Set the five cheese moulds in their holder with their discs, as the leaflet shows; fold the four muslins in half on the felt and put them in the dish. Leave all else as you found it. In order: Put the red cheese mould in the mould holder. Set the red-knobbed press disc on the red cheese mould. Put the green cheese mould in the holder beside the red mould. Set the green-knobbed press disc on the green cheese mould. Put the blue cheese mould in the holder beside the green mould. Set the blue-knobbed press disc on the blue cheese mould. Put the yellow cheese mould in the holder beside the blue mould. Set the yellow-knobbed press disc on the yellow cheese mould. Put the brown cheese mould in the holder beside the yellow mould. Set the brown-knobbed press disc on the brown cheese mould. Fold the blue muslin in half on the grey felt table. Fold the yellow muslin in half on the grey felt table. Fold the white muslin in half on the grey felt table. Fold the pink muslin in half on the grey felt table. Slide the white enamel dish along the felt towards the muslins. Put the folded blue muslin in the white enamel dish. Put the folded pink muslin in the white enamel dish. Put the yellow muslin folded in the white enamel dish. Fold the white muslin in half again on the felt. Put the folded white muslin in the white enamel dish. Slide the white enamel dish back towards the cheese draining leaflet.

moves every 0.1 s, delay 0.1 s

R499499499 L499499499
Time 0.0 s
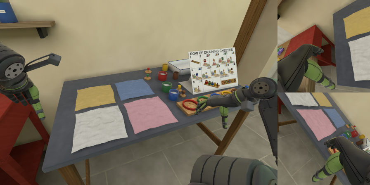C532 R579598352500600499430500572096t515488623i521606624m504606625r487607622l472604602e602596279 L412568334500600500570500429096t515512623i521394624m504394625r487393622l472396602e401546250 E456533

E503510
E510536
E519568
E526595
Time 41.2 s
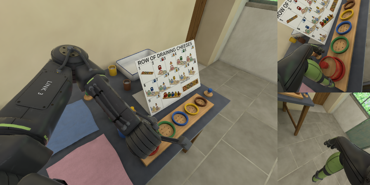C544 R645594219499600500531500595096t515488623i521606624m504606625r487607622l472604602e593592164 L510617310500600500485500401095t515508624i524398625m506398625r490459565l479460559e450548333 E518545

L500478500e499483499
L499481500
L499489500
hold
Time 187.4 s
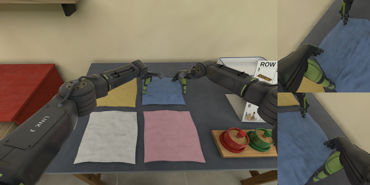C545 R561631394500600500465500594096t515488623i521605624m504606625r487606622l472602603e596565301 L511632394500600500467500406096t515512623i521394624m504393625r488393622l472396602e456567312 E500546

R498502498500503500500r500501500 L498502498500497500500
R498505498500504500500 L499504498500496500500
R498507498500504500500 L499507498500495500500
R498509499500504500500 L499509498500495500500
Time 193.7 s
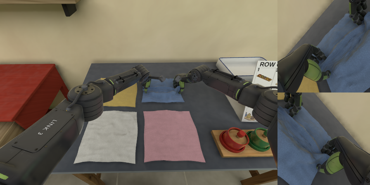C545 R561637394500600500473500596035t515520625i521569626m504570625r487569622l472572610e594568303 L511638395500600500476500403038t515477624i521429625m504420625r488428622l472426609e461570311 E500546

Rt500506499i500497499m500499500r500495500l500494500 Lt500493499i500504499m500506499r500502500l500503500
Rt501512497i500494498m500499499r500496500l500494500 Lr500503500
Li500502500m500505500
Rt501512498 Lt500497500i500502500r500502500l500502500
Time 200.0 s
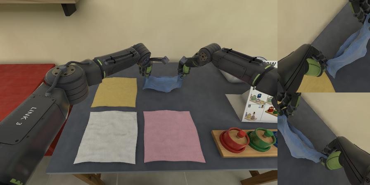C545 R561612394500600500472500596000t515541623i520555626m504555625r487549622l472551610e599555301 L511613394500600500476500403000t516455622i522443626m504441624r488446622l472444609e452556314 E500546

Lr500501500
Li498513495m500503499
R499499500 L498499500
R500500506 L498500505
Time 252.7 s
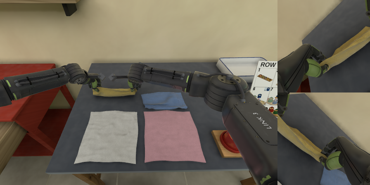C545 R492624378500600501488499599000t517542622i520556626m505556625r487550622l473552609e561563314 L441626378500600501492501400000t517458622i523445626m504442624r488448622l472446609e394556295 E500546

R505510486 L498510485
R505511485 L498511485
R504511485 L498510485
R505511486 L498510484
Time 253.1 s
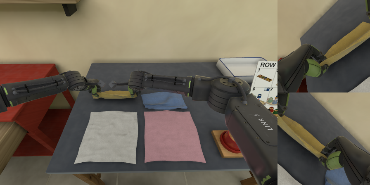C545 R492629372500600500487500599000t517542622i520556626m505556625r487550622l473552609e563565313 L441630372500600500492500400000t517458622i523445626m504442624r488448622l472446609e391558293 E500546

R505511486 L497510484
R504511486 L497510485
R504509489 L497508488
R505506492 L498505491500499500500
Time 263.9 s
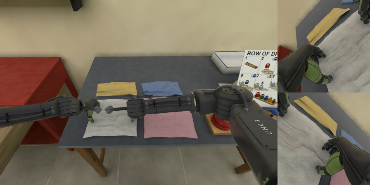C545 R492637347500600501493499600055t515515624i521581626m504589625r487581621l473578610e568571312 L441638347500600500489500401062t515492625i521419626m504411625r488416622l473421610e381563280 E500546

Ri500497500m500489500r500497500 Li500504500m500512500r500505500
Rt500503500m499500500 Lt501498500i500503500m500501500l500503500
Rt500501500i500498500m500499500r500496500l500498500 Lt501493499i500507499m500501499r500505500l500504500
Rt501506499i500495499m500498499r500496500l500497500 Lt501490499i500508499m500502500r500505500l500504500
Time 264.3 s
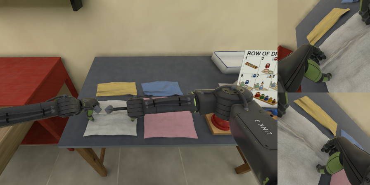C545 R492637347500600501493499600046t515517624i521575626m504581626r487576622l473577610e568571312 L441638347500600500489500401049t514487625i521426626m504420626r488424622l473423610e381563280 E500546

Rt501510499i500493499m500496500 Lt501489499i500507499m500503500l500503500
Rr500498500l500498500 L500501500500500500500t501490499i500505500m500504500r500503500l500503500
Rt500507499i500496500m500495500r500498500l500498500 Lt501492499i500505500m500506500r500504500l500504500
Rt500505500i500497500m500494500r500497500l500497500 L500501498t500496500r500504500l500504500
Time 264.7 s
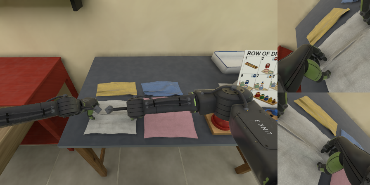C545 R492637347500600500493500600035t515524624i521568625m504581625r487572621l472574610e568571312 L441638347500600500489500401036t515478624i521434625m504420625r488429622l472427609e381563280 E500546

Rt500501500r500497500l500497500 Lt500499500m500505500r500505500l500504500
Rt500499501i500499500r500497500l500497500 Lt499507501i500489500r500493500l500493500
Rt500498500r500497500l500497500 Li500487501m500505500
Rt500498500 Li500490501m500505500
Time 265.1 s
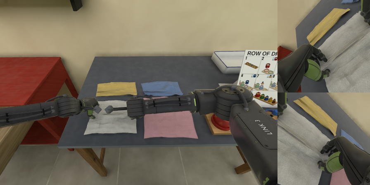C545 R492637347500600501493499600030t515527624i521566625m504579625r487568621l472570610e569571311 L441638347500600501489501401032t515476624i521435625m504422625r488433622l472430610e381563280 E500546

Rt500498500r500498500l500498500 Li500497500m500506499
Lt500502500
Rt500498501 Lm500506499
Ri500501501 Lt501502500m500502500
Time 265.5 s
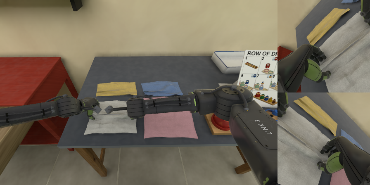C545 R492637347500600501493499600032t515525624i521566625m504579625r487566621l472568610e569571311 L441638347500600501489501401039t515479624i521425625m504426625r488425622l472423610e381563280 E500546

Li500501500m500499500
Lt501503501m500497501
Ri500499500m500496500r500499500l500499500
Rt500501500i500498500m500495500 Lt500497500i500505500m500504500r500505500l500504500
Rt500505499i500496499m500494499 Lt500496500i500505500
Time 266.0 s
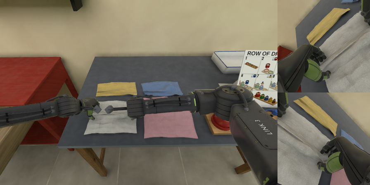C545 R492637347500600501493500600032t515525624i521566626m504578626r487565621l472567610e569571311 L441638347500600500489500401038t515479624i521426625m504427625r488425622l472423610e381563280 E500546

Rt500509498i500494498m500493499r500499500 Lt500495500i500505500m500505500r500505500
Rt500509498l500499500 Li500505500m500505500r500505500l500505500
Rm500495499r500499500 Lt500495500i500506500m500504500r500505500
Ri500498500r500499500l500498500 Lt500494500i500506500m500505500r500505500l500505500
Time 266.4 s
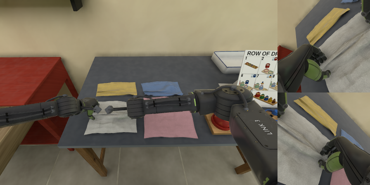C545 R492637347500600500493500600019t515533623i521561624m505573625r487564621l472566610e569571312 L441638347500600500489500401031t515478625i521431626m504433625r488432622l472429610e381563280 E500546

Rt500502499r500498500 Lt500494499i500507499m500505500r500505500l500506500
Rt500502500i500498500m500496500l501498500 Lt500493499i500507499m500505500r500505500l500506500
Li500507499m500505500r500505500l501506500
Rt500502500r500499500 Li500505500m500505500r500505500l501506500
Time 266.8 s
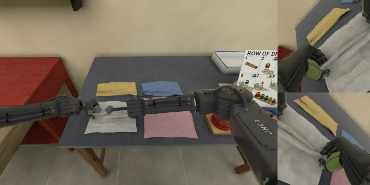C545 R492638347500600500493500600015t516535622i521559624m505571625r487562621l472564610e569571312 L441638347500600500489500401022t515474625i521437625m504438625r488438622l472436610e381563280 E500546

Rt500502500i500498500m500496500r500498500l500498500 Lt500494500i499505500m500505500r500505500l500506500
Rt500503500 Lt500495500i499505500m500506500r500505500l500506500
Ri500498500 Lt500494500i500506500m500506500r500505500l500506500
Rt500503499i500497499m500496499r500498500l500498500 Lt500497499i500507499m500501499r500506500l500506500
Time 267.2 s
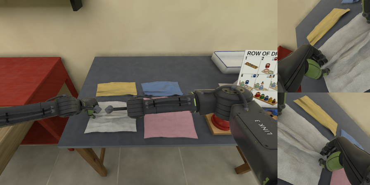C545 R492637347500600500493500600013t516536623i521558624m505569625r487560621l473562610e568571311 L442638348500600501489501401016t515471625i521440626m504441626r488445622l472444610e381563280 E500546

Rt500503499m500496499 Li500508499r500506500l500506499
Rt500503499i500497500r500498500 Lt500495499i500505499m500503499r500503500l500503499
Lt500492498i499505498m500504499l501500500
Rm499498500l500499500 Lt501489497i499506497m500505499l500499500
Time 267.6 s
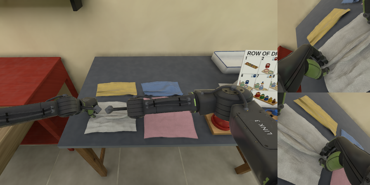C545 R492638347500600500493500600010t516537623i521557624m505566624r487558621l472561610e569571311 L441638348500600501489501401009t515467624i521444626m504443625r488450622l472450609e381563280 E500546

Rt500504499i500497499r500499500 Lt500496500i500503499m500505500r500503500l500502500
Rm500498500l500499500 Li500501500
Rl500499500 Lt500498501m499500500
Lt500496500m500500499
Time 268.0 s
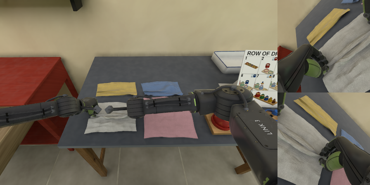C545 R492637347500600500493500600008t515537623i521555624m504564624r487557621l472560610e568571311 L442638348500600501489501401003t515463624i521445626m504446626r488453622l472451609e381563280 E500546

Rm500499500r500499500 Lt500495500
Rt500504499 Lt499495500
Lt500498499i500503499r500498500l500498500
Rl500499500 Lt500493498i500507498m500504499r500499500l500499500
Ri499497500m500499500 Lt500489496i499509497m500505498
hold
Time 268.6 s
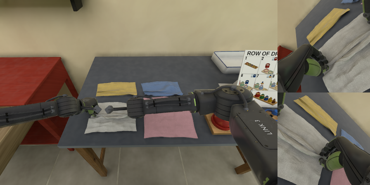C545 R492638347500600500493500600007t515538623i521555624m504564624r487556621l472559610e568571312 L441638348500600500489500401002t516461625i521444626m504445626r488452622l472450609e381563280 E500546

Lt500489496
Rt501505499i500497499m500498500r500499500l500499500
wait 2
Ri500496499r500499500
Rt501507498i500495499m500498500 Lt500488496i500509497m501505498
Rt502514495i499492497m500496499l500499500 Lt501482493i499513496m501506498
Rt502515494i499491496m500495498r500499500 Lt501481492i499513495m501507497
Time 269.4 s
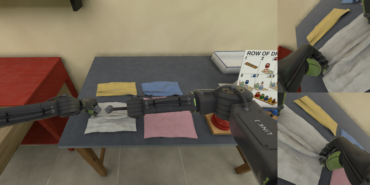C545 R492637347500600500493500600005t515538623i521554625m504563625r487555621l472557610e568571312 L442638348500600501489501401000t516459624i521445626m504446625r488452622l472450609e380563280 E500546

Rt502516494i499490496 Lt501481492
Li499513495r500501500
Rm500496499
hold
Rr500499500l500499500
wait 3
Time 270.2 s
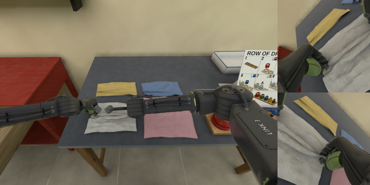C545 R492637347500600500493500600004t515539623i521555625m504562625r487553621l472555609e568571312 L442638348500600501489501401000t517458624i521446626m504446626r488453622l472450609e380563280 E500546

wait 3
L499502497t500487495i500507497m500501499r499495501l498496502
L499502496501500500500t498513503i501484503m499480504r497474505l495481503
L499502495t498542502i501460501m499459502r497452503l497458499
L499502496501500500500t499553499i500454499m500455501r499453499l502457494
Lt500548495i499456495m500460498r502470496l504468491
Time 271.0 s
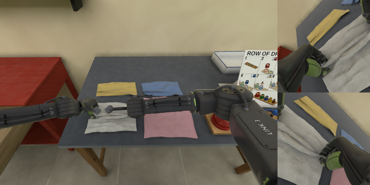C545 R492637347500600500493500600003t515540623i521555625m504562625r487553621l472555610e568571312 L442637347501600502489502401041t515478627i522422629m504423628r485418627l467420612e380563280 E500546

Rm500496499 Lt501538491i499480495m501474495r503487497l503488495
Rm500496499 Lt500528490i500494498m500491497r502492497l502493497
Lt500519492m500499499l501493496
Ri500489496 Lt500506497m500504501r500496499l500494497
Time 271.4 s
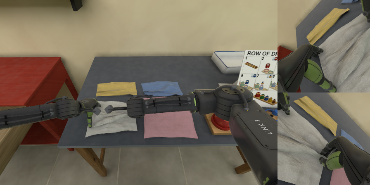C545 R492637347500600500493500600003t515540623i520555625m504560625r488553621l472555609e569571312 L441639346501600502489502401096t516523619i521393624m504390624r488396622l472401605e380563279 E500546

Rt502515494 Lt499491504m500504501
L501499500t499486506
Lm500503501
Lt500494502
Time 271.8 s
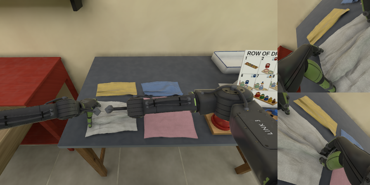C545 R492637347500600500493500600002t515540623i522555625m504560625r488553621l472555609e569571312 L441638347501600502489502401096t515517621i521394624m504393625r488393622l472395602e380563279 E500546

Lt500496502m500503501
Lt500496501
L501500500t500496501
Lt500496501m500503500
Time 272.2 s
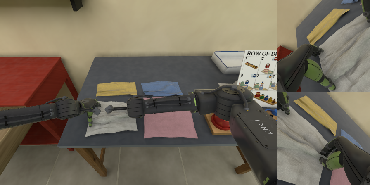C545 R492637347500600500493500600002t515540623i522555625m504560625r488553621l472555609e569571312 L441638347501600502489502401096t515514622i521394624m504393626r488393622l472395602e380563279 E500546

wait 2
Lt500497501
hold
Lt501496501m500501500
hold
Lt500490501i500507501m500508500r500507500l501505503
R501500499 L501498499t500492502i500512501m500513500r500512500l501509505
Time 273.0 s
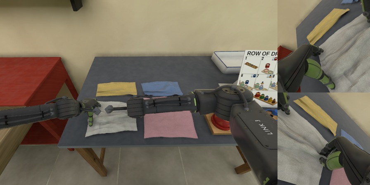C545 R492637347500600500493500600002t515540623i522555625m504560625r488553621l472555609e569571312 L441638347501600502489502401096t515511622i521394624m504394625r488393622l472395602e380563279 E500546

R501497499 L501497499i500508501r500511500
R501494498l501499500 L501495499i500505500m500506500r500504500l500503502
R501491498i498488496 L501494499i500503500m500502500r500503500l500502501
R500489499m500496498 L501494498
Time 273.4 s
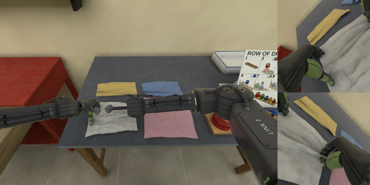C545 R492636347500600500493500600001t515542622i522555625m504560625r488553621l472555610e569570311 L442637346501600502489502401083t515503626i521405625m504406625r488404622l472404606e380563279 E500546

R500488499r500500501 L502495497t500497500i500504500m500504500r500508500l500506502
R500489499t503514495r500499500 L502497496501500500500t500480502i500512501m500509500r500508500l500507502
R500489499m500496499 L502498496t500495500i500503500m500502500r500504500l500504501
R499489498 L502498496t500502499i500496500m500496500r500495500l500495498
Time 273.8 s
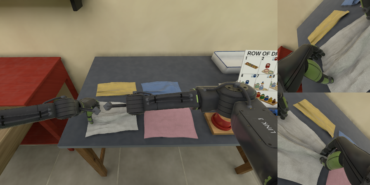C545 R492631347500600500493500600001t514541622i520555626m504560624r488551621l473554609e569568312 L442636345501600503489503401065t515493626i521414626m504412625r488412622l473411609e379563278 E500546

R499490498t503515494i500487495l500499500 L502499496l500494498
R500490498m500495498e499493502
R500489499e499492502 L501502498e501499502
R499489499r500500501e499495501 L501503499
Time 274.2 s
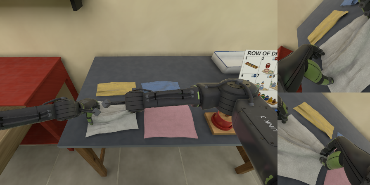C545 R491627346500600500493500600001t515541623i521555626m504560625r488551621l473554610e569566312 L442636344501600503489503401078t515500625i521407626m504407625r488407622l472405607e379563278 E500546

R499490498e498495501 L501503499
R499493498 L501504498
R500494499 L501503499
hold
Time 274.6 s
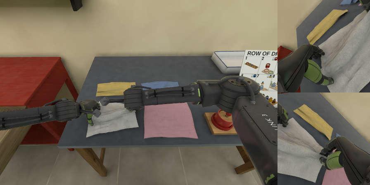C545 R490624346500600500493500600001t515541623i521555626m504559625r488550622l473553609e569564313 L442638344501600503489503401078t515500625i521407626m504407625r488406622l472405607e379563278 E500546

hold
Lt501499500
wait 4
Lt501492500i500506500m500507500r500506500l500511502
L500502499502500500500t501487500i500511500m500512500r500511500l500519502
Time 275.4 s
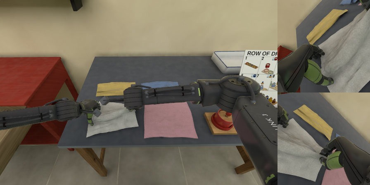C545 R490623346500600500493500600001t515541623i521555626m504559625r488550622l473553609e569563313 L442638345501600502489502401078t515500624i521407626m504407625r488407622l472406607e380563279 E500546

Li500511500m500512500r500511500
L500502500503499500500t501498500i500511499m500512500r500512500l500506500
R501500500 Li500511499m500511500r500511500l500503500
L501502501503500500500t501491501i500501500m500499500r500505500l500498500
